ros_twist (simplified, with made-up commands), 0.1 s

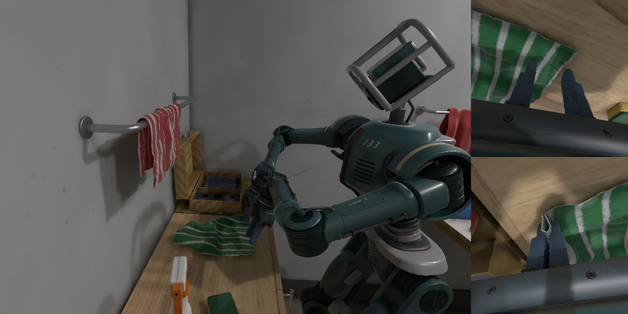R 441 -188 27, 33 -3 -94, 9 100 1, 3. L 429 -15 55, 34 8 -94, -23 97 1, 32. Base. Camera 513 781 585, -2 -95 -30, -100 1 3

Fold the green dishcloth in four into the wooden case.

right_twist: {linear: {x: 0.000, y: 0.000, z: 0.000}, angular: {x: -0.03, y: 0.02, z: 0.03}}
right_gripper: {position: 0.000}
left_twist: {linear: {x: 0.002, y: -0.005, z: -0.002}, angular: {x: 0.00, y: 0.00, z: 0.00}}
left_gripper: {position: 0.032}
cmd_vel: {linear: {x: 0.000, y: 0.000}, angular: {z: 0.00}}
